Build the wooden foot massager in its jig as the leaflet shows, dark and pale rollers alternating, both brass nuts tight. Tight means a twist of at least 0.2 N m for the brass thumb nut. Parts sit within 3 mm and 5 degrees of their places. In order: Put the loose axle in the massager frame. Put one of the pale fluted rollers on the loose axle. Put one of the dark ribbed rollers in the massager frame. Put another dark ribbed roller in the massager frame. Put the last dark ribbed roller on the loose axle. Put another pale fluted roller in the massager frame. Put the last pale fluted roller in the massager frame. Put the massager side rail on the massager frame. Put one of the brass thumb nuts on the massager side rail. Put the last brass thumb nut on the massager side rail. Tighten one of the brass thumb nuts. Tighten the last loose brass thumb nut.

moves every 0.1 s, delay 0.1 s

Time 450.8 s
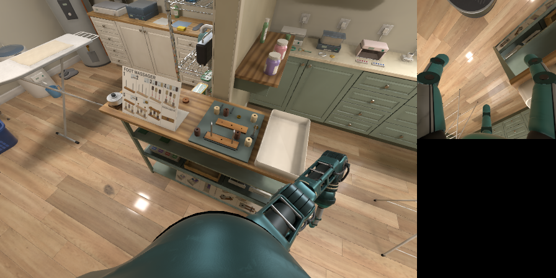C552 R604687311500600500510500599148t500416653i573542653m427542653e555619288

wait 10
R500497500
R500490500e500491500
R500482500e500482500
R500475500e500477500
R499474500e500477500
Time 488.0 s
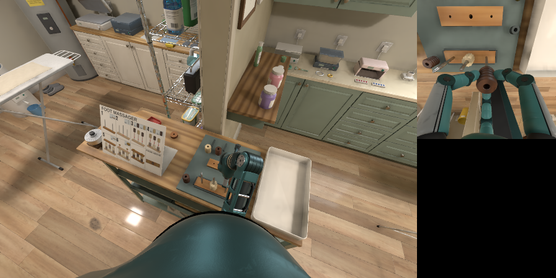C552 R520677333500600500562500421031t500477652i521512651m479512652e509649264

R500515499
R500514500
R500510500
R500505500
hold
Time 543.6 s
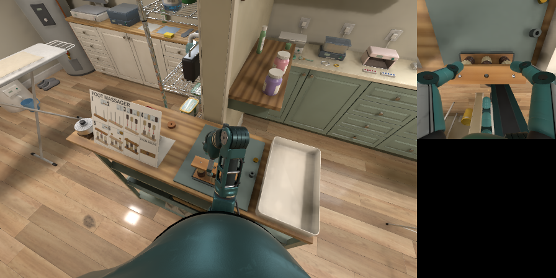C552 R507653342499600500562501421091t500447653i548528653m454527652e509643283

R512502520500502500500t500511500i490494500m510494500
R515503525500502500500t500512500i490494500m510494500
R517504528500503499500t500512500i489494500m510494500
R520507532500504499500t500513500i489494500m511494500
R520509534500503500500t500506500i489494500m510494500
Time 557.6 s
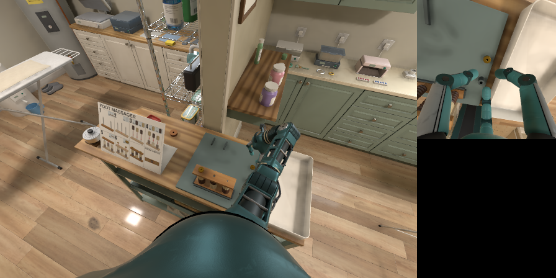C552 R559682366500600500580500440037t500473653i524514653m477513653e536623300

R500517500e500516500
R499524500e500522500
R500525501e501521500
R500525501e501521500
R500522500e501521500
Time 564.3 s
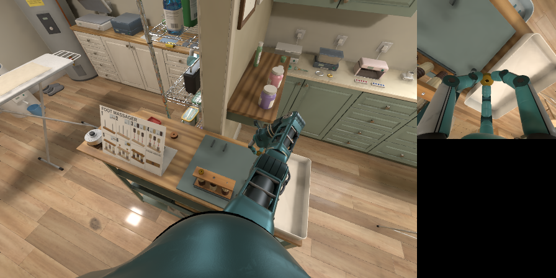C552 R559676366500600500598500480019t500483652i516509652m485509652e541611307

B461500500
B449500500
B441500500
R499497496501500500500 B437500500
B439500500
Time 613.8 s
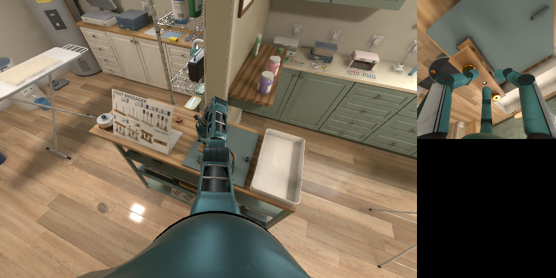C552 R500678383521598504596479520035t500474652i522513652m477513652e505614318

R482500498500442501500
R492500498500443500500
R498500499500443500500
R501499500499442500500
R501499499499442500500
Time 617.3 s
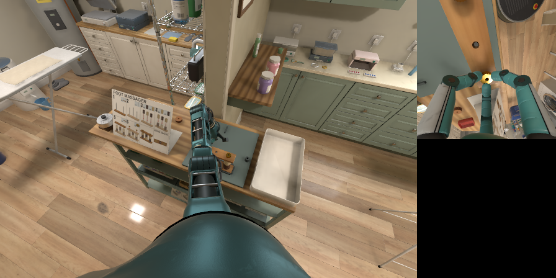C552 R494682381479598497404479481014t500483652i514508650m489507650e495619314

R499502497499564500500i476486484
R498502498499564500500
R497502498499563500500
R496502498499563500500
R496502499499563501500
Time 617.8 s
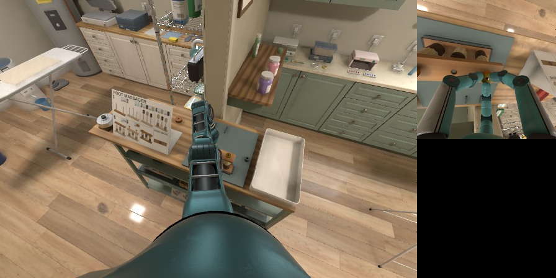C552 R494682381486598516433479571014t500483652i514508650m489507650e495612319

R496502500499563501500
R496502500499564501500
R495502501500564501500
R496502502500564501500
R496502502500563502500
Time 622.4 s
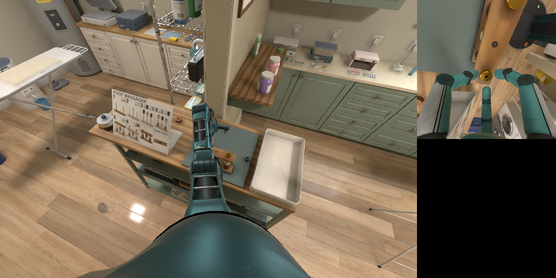C552 R494682381488598483445479419036t500474653i523513653m477513653e496622311

hold
hold
R499499500t500503500i497498500m503498500
Rt500505500i495497500m505497500
Rt500505500
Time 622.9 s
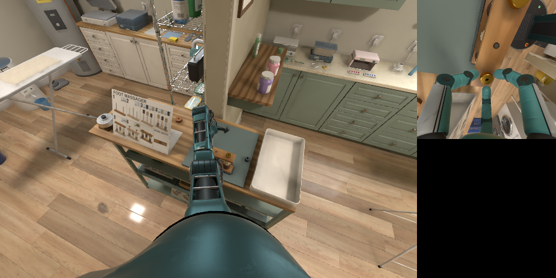C552 R494682381488598483445479419031t500476653i521512653m479512653e496622311

Rt500505500i495497500m505497500
Rt500505500i495497500m505497500
R500500500500505500500t500505500i499499500m505497500
R500500499500525500500t500501500i497498499m502499499
R500501498500546500500t500509495i486492492m513493492
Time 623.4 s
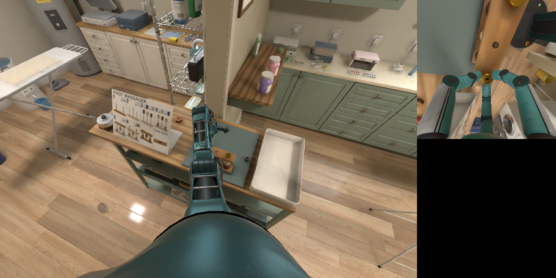C552 R494682382487598484440479422022t500481653i518510654m484509654e496622311

R501501498500558500500t500518490i476486485m522487485
R501500498499561500500t500523487i471483480m527485481
R500500498499562500500t500523487m525486483
R499502498499562500500i475486483m523487484
R498502498500562500500i475485482m523486483
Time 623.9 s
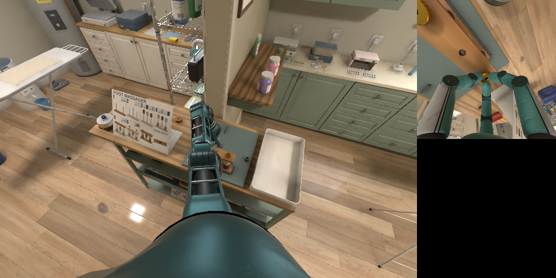C552 R494682381479598503403479510013t500483652i513507651m489506650e495617316

R497502498499562500500
R497502498499562500500
R496502499499562500500
R496502500499562500500
R496502500499562501500
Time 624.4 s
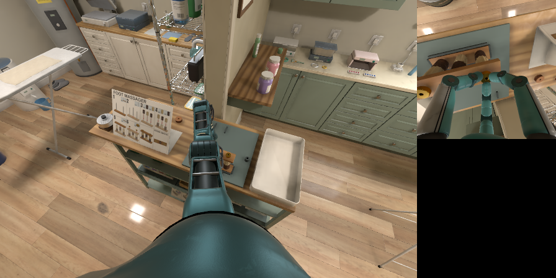C552 R494682381495598521475479594013t500483652i513507651m489506650e496608322

R496502501500562501500
R496502502500561501500
R496502502500562501500
R497502503501562502500
R497502503501562502500
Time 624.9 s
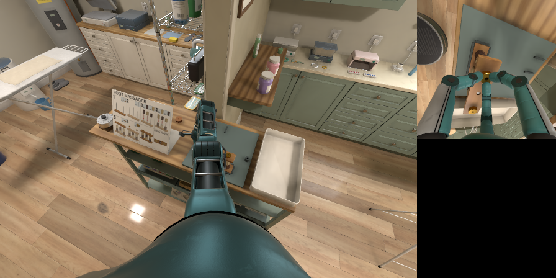C552 R493682381517598514572478566013t500483651i513507651m489507650e499612319

R498502503501562501500
R498502504501563501500
R499502504501563501500
R500502504501562501500
R501502504501562501500
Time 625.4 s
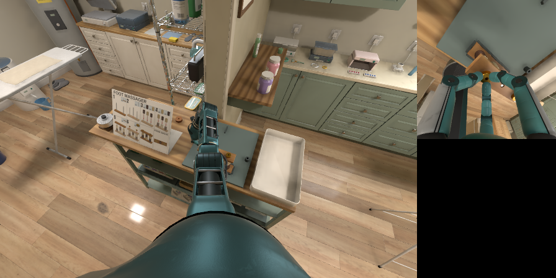C552 R493682381521598492592478467013t500483651i513507651m489506650e500619314

R501502503502562501500
R502502503502558500500
R501502502502538500500
hold
R500502501501503500500
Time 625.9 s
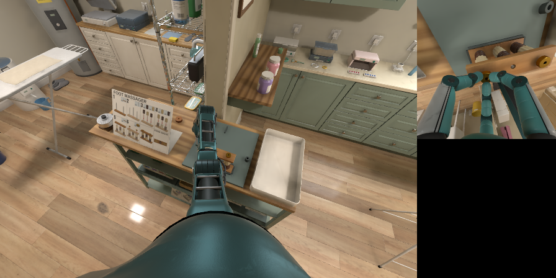C552 R493682381509598481543479412013t500483651i513507651m489507650e499622311

hold
hold
R500500501501498500500
R500498501501497500500t500514493i482490488m516491489
R500491501501494500500t500501498i497498497m501499498
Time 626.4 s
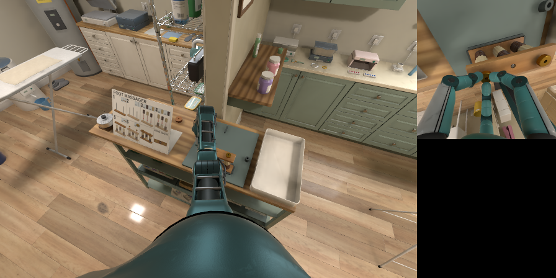C552 R493682381509598481544479412013t500483651i513507651m489507651e499622311

R500485501500488500500t500492501i508505501m490506502
R499486501501470500500t500491501i510506501m488507502
R499494499500452500500
R499500500500442500500i505503501m495503501
R499500503499440500500
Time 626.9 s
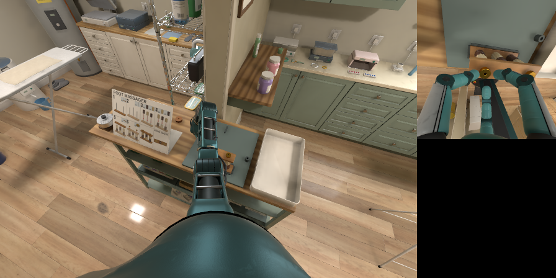C552 R493677382519598490585479453035t500474652i522513652m478513652e500620313

R500501504499439500500
R500500503500439500500
R500500501500439501500
R500499499500439500500
R501499498500439500500
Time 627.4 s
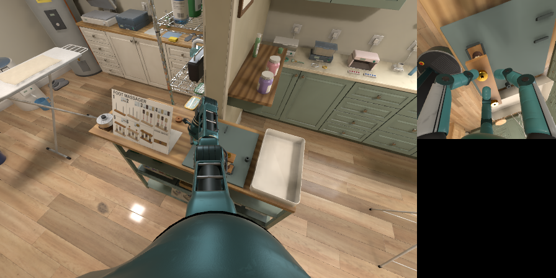C552 R493678383518598512582478553035t500474652i522513652m478513652e499611320

R501500498499440500500
R502500499499440500500
R501499500500439500500
R501500500500439500500
R501500500500439499500
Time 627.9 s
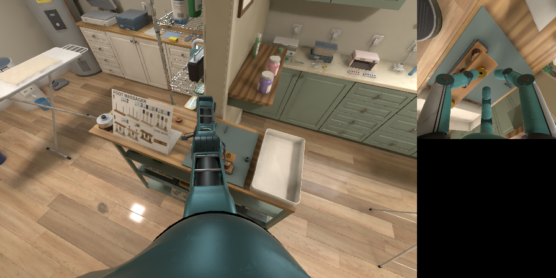C552 R493678383498598522493478597035t500474652i522513652m478513652e497606322

R501500500500439499500
R501500500500439499500
R501499502500440500500
R501500502500440500500
R500500501500439499500
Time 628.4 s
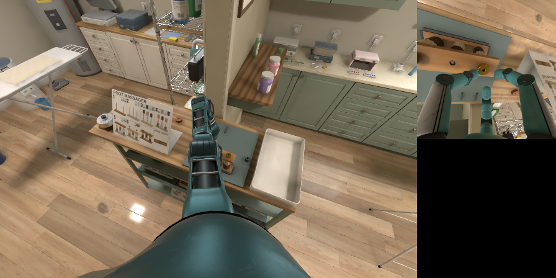C552 R494677383481598511416478550035t500474652i522513652m478513652e496609320

R500501500500439499500
R500500498500439499500
R500500497500439499500
R499500497501440500500
R499502498501443500500
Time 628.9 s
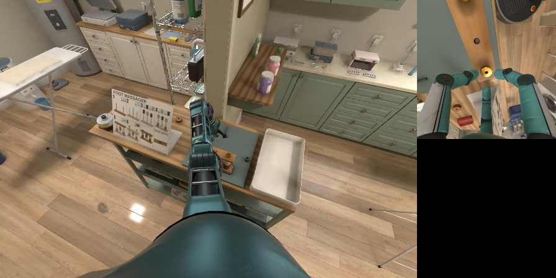C552 R493677382483598487422479442035t500474652i522513652m478513652e496619313

R500509499501463500500
R500515499
R500513499500498500500
R500506500
R500501500
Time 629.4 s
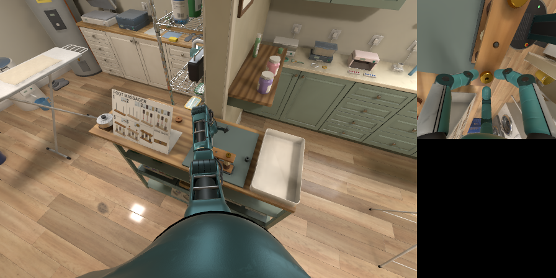C552 R494682381488598483445479419035t500474652i522513652m478513652e496622311

hold
Rt500502500i498499500m502499500
Rt500505500i496498500m504498500
R501500500m504498500
Rt500505500i496498500m504497500
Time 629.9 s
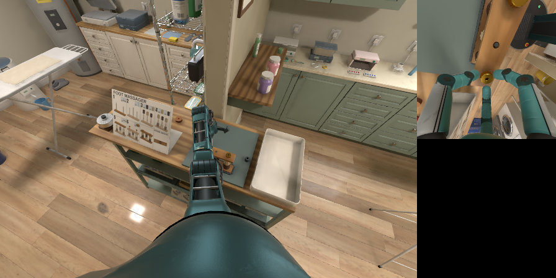C552 R494682381488598483445479419028t500478652i520511652m480511653e496622311

Rt500505500i496498500m504497500
Ri496498500m504497500
R500500500500504500500t500504500i496498500m505497500
R500501499500525500500t500504498i494497497m506497497
R501501498500548500500t500513494i484491491m517490490
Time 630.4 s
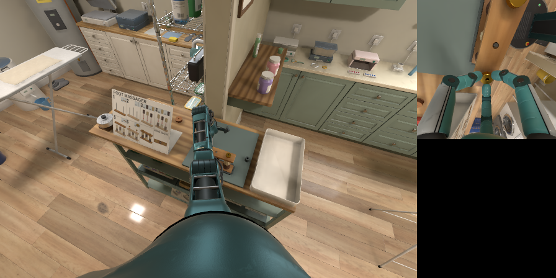C552 R494682382486598485435479427021t500482653i517510653m484509653e496621312

R501502498500560500500t500521488i474485482m526485481
R500501498499563500500t500522487i473485481m527485481
R500502497499563500500t500520489i478487485m522488485
R499502498499564500500t500520489i477487484m522487484
R498502498499564500500t500520488i476486483m523487483
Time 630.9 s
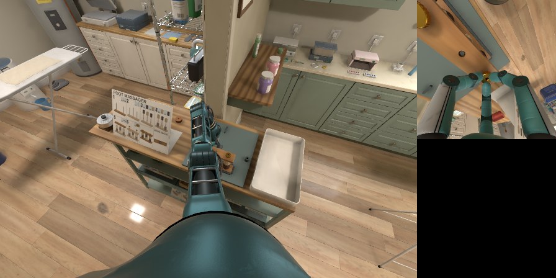C552 R494682381479598506405478524014t500484651i513508651m488507650e495615317

R497502498499564500500t500521488m524486482
R497502499499563500500
R497502500499563500500
R497502500500563501500
R496502501500564501500
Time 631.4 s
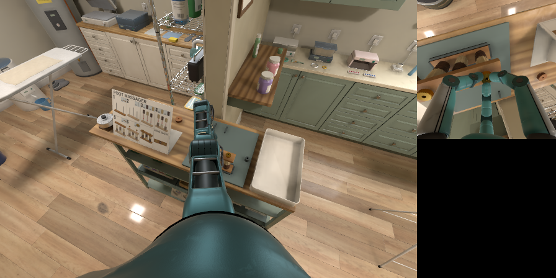C552 R494682381496598521479478595014t500484651i513508651m488507651e497609321

R496502501499564501500
R497502502499564501500
R497502502500564501500
R498503502501564501500
R498503502501564502500
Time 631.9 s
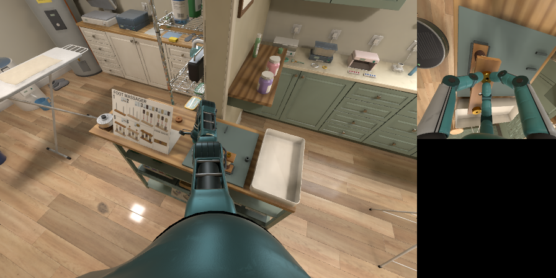C552 R493682381518598513577478560014t500484651i513508651m488507650e499613319

R499503503501564502500
R500502504501563501500
R501502504501564501500
R502502504501564501500
R503502503501564501500
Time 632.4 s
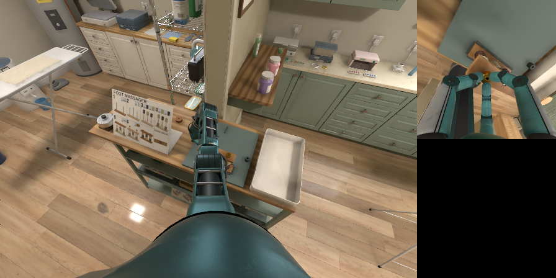C552 R493682381519598490588478457014t500484651i513508651m488507651e500620314

R503502502501564500500
R503502502501560500500
R503502501502539500500
hold
R501502500
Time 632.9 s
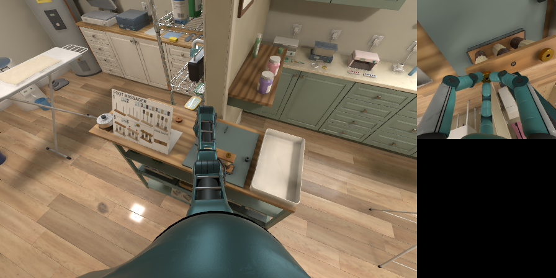C552 R493682382506598480532479407014t500484651i513508651m488507651e499622311

R501502501500500500500
hold
hold
R501500500501498500500t500520489m524486483
R501498500501497500500t500513493i482490489m516490489
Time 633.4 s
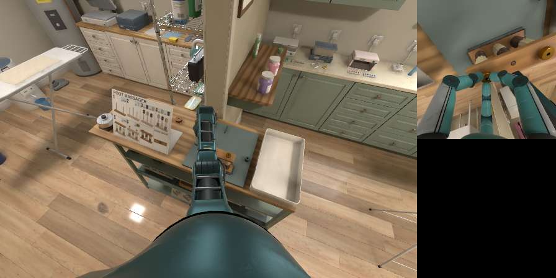C552 R493682382506598480531479407014t500484651i514508651m488507651e499623311

R501491500500494500500t500500498i497498497m502499497
R501485500500489500500t500491501i507504501m491505501
R500486500500470500500t500488502i509505501m489506501
R499494498500451499500m488507504
R498499500500440500500m494503502
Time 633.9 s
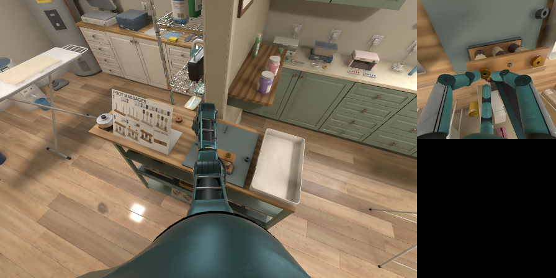C552 R493678381512598483557479421028t500476652i519511652m481511651e499622311

R498501503500437500500t500499501
R499501504500437500500
R500500504500438500500
R501499501499438500500
R501499499499438500500
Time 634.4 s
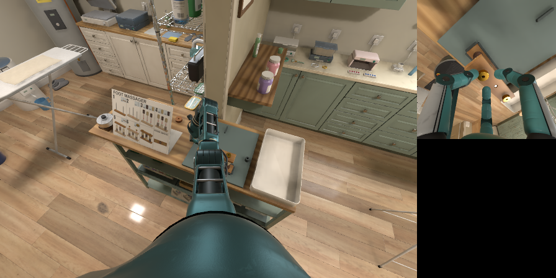C552 R493678383521598506594478525035t500474653i522513652m478513653e500614318

R501499498500438501500
R501500499500438501500
R501500499500438500500
R501500500500437499500
R501500499499437499500
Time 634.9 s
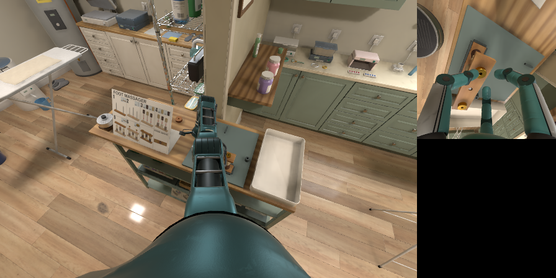C552 R494678383504598522521478595035t500474653i522513652m478513653e498607322

R501499500499438499500
R501499500500438500500
R501500501500438500500
R501500501500438500500
R501500501500437499500
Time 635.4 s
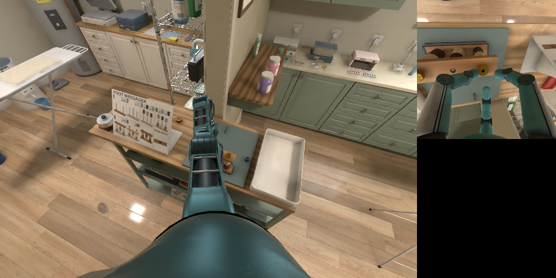C552 R494677383483598514425478562035t500474653i522513652m478513653e496609321

R500501500500437499500
R500500500500438499500
R500500499500438500500
R500500497501438500500
R500500497501438500500
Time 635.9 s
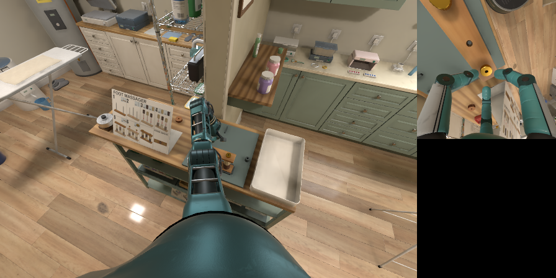C552 R494678382480598491411478461035t500474653i522513652m478513653e496618315

R499502498501442500500
R500509499500462500500
R500515499500485500500
R500513499
R500506500501500500500
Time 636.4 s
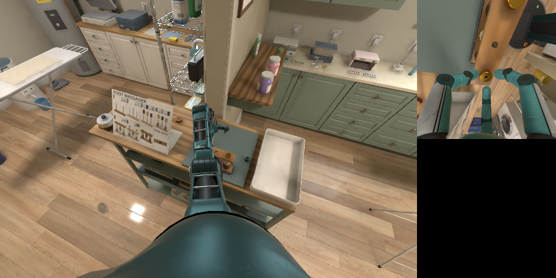C552 R494681381488598482445478419035t500474653i522513652m478513653e496621312

hold
hold
Rt500504500i498499500m503498500
R499500500t500506500i496498500m505497500
hold
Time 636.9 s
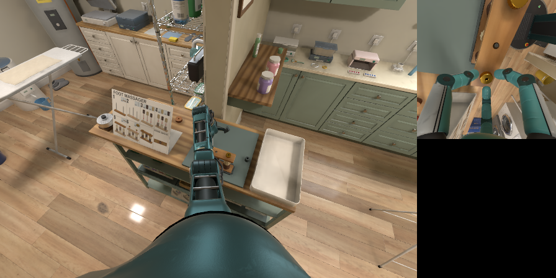C552 R494682381488598483445479419031t500477653i521512652m480512653e496622311

Rt500506500i496498500m505497500
Rt500506500i496498500m505497500
R500500500500505500500t500506500i496498500m505497500
R501501499499525500500t500500499i496498500m505497499
R501502498499547500500t500506497i494497497m507496496
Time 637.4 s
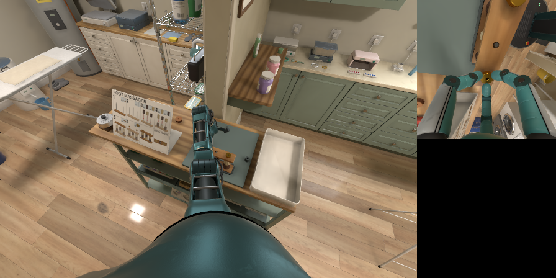C552 R494682382486598484435479427020t500482654i517510653m485509653e496621312

R501502497500560500500t500515492i484491490m517490489
R500502498500563500500t500518491i483490489m518489488
R500502497499564500500t500513495i490494495m511493494
R499502497499564500500t500511495
R498502497499564500500t500512495i489494495m510494495
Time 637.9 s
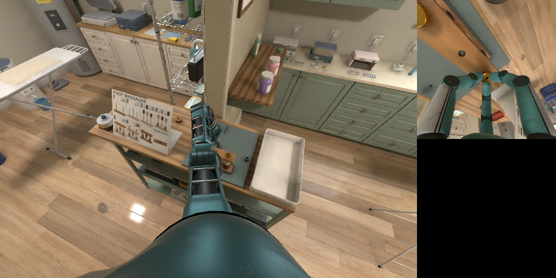C552 R494682381479598506405478524014t500483653i514508651m489507651e495615317

R497503498499563500500t500513494i488493494m511493494
R496503499499563500500t500514493i487493493m512493493
R496503499499564501500t500515493i486492493m513492492
R496503500499564501500t500516492i485491491m514492491
R495503501499563501500i484491491m515491491
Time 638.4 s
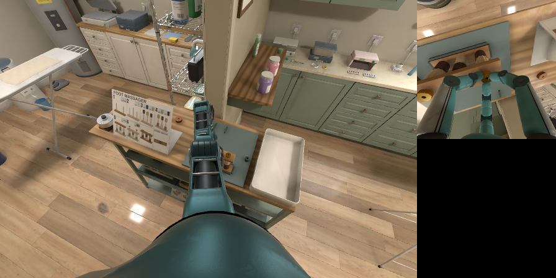C552 R494682381496598522480478595014t500483653i514508651m489507651e496609322

R495503502499563501500t500517491i483490490m516490490
R496503502500563502500t500518491m518490489
R496503502500564502500i481489489m519489488
R496503503500564502500t500519490i480489488m519489487
R497503503500564502500t500520489i479488486m520488486
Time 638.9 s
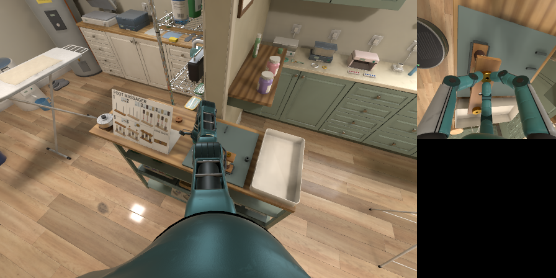C552 R493682381518598513577478560014t500483652i514508651m489507651e499612320

R498503503501564501500t500521488m521488485
R499503504501564501500t500522488i478487485m522487484
R500503504501563501500i477487484m523487484
R501503504502563501500t500523487i476486483m524486483
R502503503502564501500t500524486i475486482m525486481
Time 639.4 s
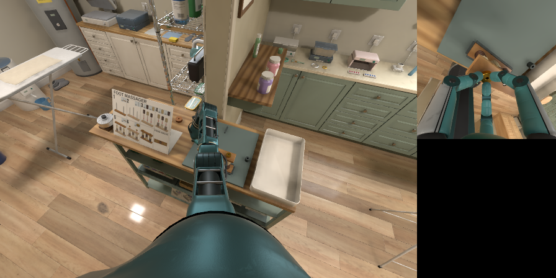C552 R493682381521597492592477468014t500484652i514508651m489507651e500618315

R503503503502564501500
R503503503501560500500
R503503502501539500500
hold
hold
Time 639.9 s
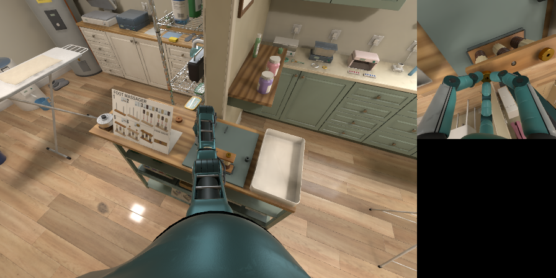C552 R493682382506598479531478407014t500484652i514508651m489507651e499622312

hold
R501501501t500521488i478487484m522487484
R501498501501498500500t500509494i489494493m510494493
R501491501501494500500t500496499i503502500m495503500
R501484501501488500500t500491500i508505501m489506501
R500485500501470500500t500490501i509505502m487507502
